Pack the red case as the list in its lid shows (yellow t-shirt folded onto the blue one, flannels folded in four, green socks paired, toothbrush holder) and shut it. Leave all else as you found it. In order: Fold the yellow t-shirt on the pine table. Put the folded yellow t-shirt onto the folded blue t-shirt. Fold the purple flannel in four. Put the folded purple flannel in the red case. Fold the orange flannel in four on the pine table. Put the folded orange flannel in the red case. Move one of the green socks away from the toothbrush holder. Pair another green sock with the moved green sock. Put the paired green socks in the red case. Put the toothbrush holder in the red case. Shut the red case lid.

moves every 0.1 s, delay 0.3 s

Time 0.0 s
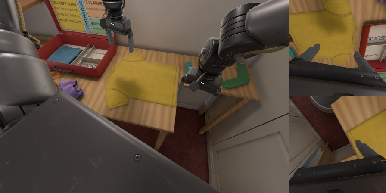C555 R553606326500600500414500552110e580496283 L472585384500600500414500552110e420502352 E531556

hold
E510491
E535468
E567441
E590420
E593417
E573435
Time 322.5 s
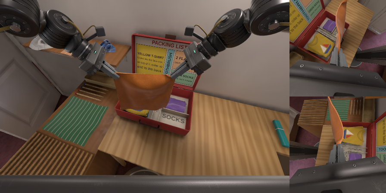C551 R528579342439579499499501600003e625523310 L474579342562579500501500400003e376518308 E500552

hold
B500500502
B500500508
B500500517
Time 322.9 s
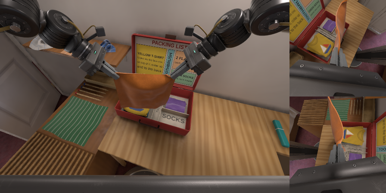C551 R528579342439579499499501600003e626523310 L474579342562579500501500400003e377518308 E500552

B500500526
R498500500 L498500500 B500500535
B500500543
L498500499 B500500552
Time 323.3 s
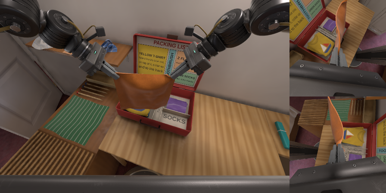C551 R528579342439579499499501600003e624523312 L474579342562579500501500400003e375518307 E500552

B500500559
B500500564
R498499500 L499499500 B500500570
B500500575
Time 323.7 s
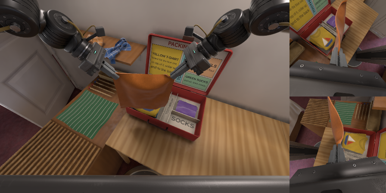C551 R528580342439579499499501600003e623523313 L474580341562579500501500400003e374519305 E500552

R499500499 B500500579
B500500582
B500500585
B500500586
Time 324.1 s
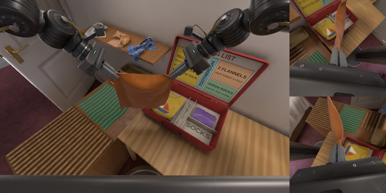C551 R527579342439579499499501600003e622523314 L474579342562579500501500400003e374518304 E500552

L499500499 B500500585
B500500585
B500500583
B500500581
